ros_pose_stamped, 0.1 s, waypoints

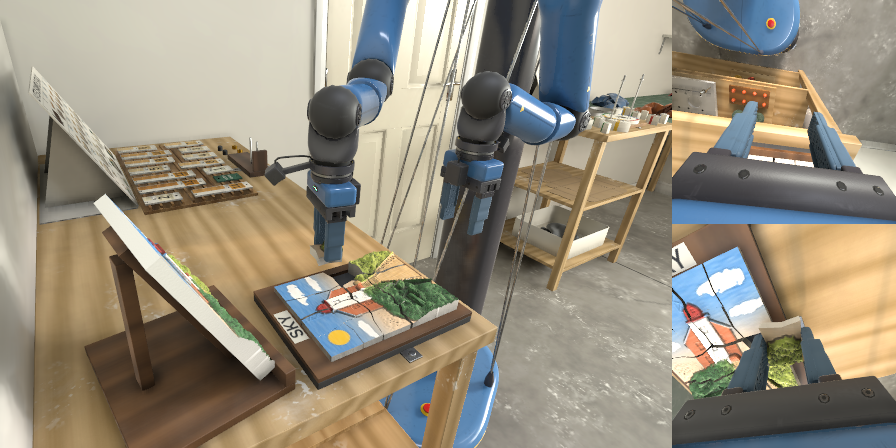R 473 181 70, 0 -1 -100, -16 -99 1, 39. L 219 236 91, 0 0 -100, 0 100 0, 60. Base. Camera 793 708 416, -48 -76 -44, -86 51 5
right_pose: {position: {x: 0.4727, y: 0.1813, z: 0.0700}, orientation: {x: 0.997, y: -0.080, z: 0.002, w: 0.003}}
right_gripper: {position: 0.0391}
left_pose: {position: {x: 0.2190, y: 0.2358, z: 0.0912}, orientation: {x: -0.002, y: -1.000, z: 0.001, w: 0.001}}
left_gripper: {position: 0.0598}
base: {forward: 0.0000, left: 0.0000, turn_left: 0.000}

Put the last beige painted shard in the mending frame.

right_pose: {position: {x: 0.4574, y: 0.2120, z: 0.0697}, orientation: {x: 0.998, y: 0.056, z: -0.001, w: -0.001}}
right_gripper: {position: 0.0002}
left_pose: {position: {x: 0.2187, y: 0.2358, z: 0.0922}, orientation: {x: -0.007, y: -1.000, z: 0.001, w: -0.001}}
